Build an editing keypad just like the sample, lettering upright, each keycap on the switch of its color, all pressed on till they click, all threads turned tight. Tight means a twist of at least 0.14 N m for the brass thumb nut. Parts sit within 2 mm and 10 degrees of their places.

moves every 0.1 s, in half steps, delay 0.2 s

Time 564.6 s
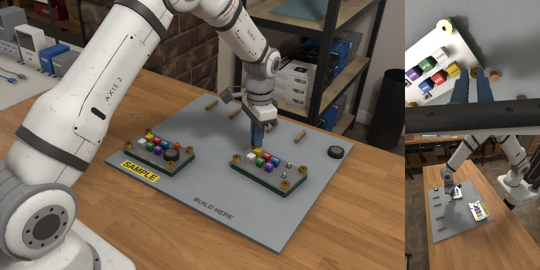C534 R536651460501600497470503595009e487534409

hold
R497498507
R497480507501504502523
R499470506502530499500
R500470497502560499500
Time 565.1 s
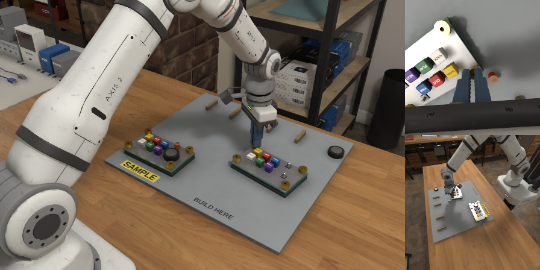C534 R536651460500600499470501595008e487533409

R500482497500578500500
R503494500500582500500
R500498500500574500500
R499498498500560500500
R499500498501536502500
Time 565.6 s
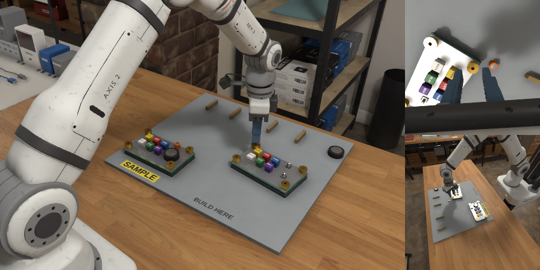C534 R536646461500600499519501598029e485531407

R500500500
R500500500500502500500
hold
R500500500
R500504500
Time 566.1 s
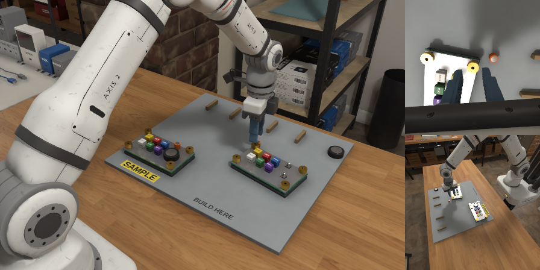C534 R536646461500600500546500589029e485531407

R500520500
R498536501
R498536501
R500524500
R499514498
